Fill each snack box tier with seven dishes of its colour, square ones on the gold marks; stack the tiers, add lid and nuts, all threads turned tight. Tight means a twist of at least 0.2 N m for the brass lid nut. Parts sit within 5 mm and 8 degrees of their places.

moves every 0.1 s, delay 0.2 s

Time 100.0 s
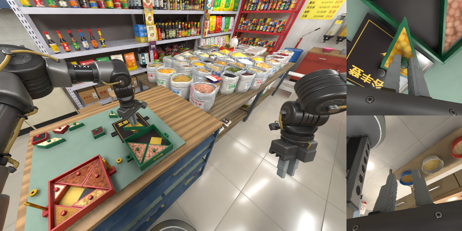C541 R592604292507591460599500517024e633516285 L447616367500600500454500411013e404528324

L536504498500508500500e530501506
L522506498500505500500e519500503
L509504499
L502501500
hold
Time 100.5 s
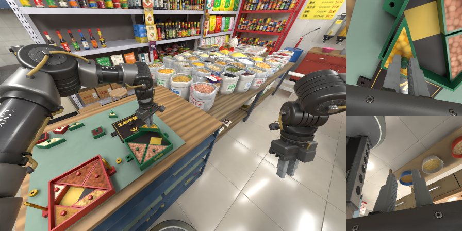C541 R592604292507591460599500517024e632516285 L466618366500600500441500420013e421529328

hold
hold
L500502500
L500504500
L500507500
L500509500
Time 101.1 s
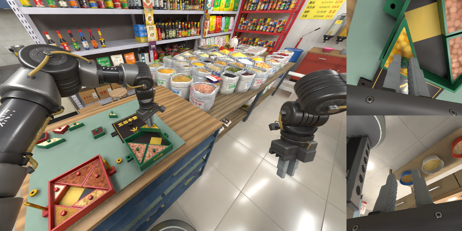C541 R592604292507591460599500517024e633516285 L467618366500600500441500419013e422529328

L500510501
L500511502
L500511501
L500511500
L500511500
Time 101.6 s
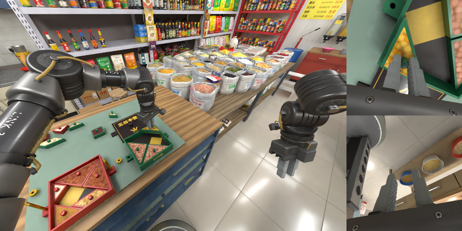C541 R593604292507591460599500517024e633516285 L467624366500600500441500419013e422533329

L500511500
L500509501
L500507501
L500505500
L500503500
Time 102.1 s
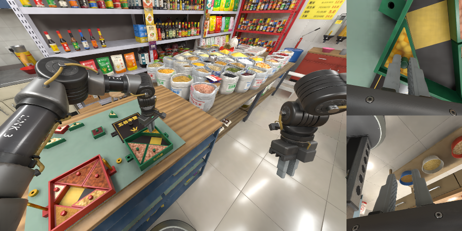C541 R593604292507591460599500517024e633516285 L467630367500600500441500420013e423537330

hold
hold
hold
L501500500500500500512
hold
hold
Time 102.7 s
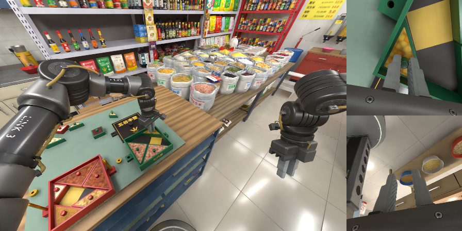C541 R593604292507591460599500517024e633516285 L467631367500600500441500420013e423538331

L500500500
hold
hold
L499494500
L499488499
L494483499
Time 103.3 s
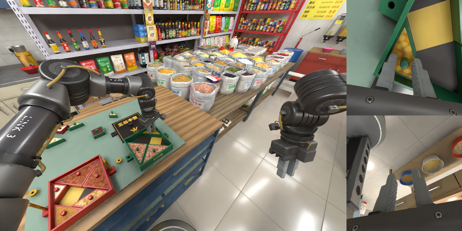C541 R593604292507591460599500517024e633516285 L467631367500600500441500420025e423538331

L486482498
L472487496
L459495495
L448500494e458494488
L443501493
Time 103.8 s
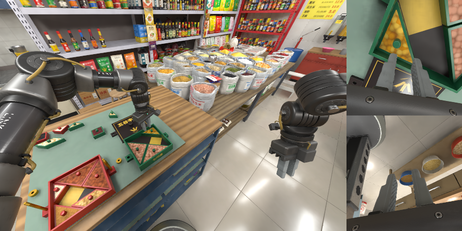C541 R592604292507591460599500517024e632516285 L458624366500600500441500420025e416533329

L441500492
L442499492
L441500492
L442500493
L442500493e466498478
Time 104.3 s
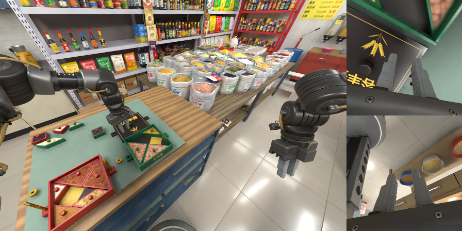C541 R593603292507591460599500517024e633516285 L428623362500600500441500420025e392531320

L442500493e468498477
L442499492e470500477
L442500492e472503477
L441500493e476502478
L441500493e477506479
